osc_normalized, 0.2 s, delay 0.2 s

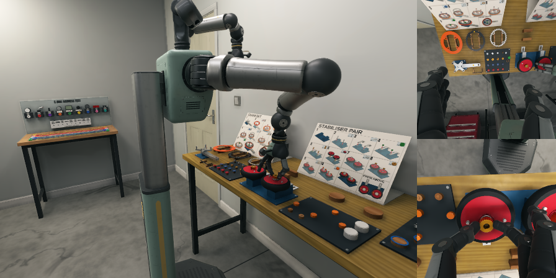R 376 -236 104, -1 5 -100, -19 98 6, 20, tips 0 -20 144, 23 78 145, 0 18 146, -23 77 145. L 431 225 529, 0 0 -100, 0 -100 0, 126, tips 0 76 145, 23 -74 147, 0 -74 147, -23 -74 147. Base. Camera -208 -980 495, 34 91 -24, 93 -36 -3

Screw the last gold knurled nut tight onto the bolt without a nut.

[0.001, 0.004, 0.003, 0.002, 0.000, -0.661, 0.92, 0.000, 0.000, 0.000, 0.000, 0.000, 0.000, 0.000, 0.000, 0.000, 0.000, 0.000, 0.000, 0.000, 0.000, 0.000, 0.000, 0.000, 0.000, -1.00, 0.000, 0.000, 0.000, 0.000, 0.000, 0.000, 0.000, 0.000, 0.000, 0.000, 0.000, 0.000, 0.000, 0.000, 0.000]
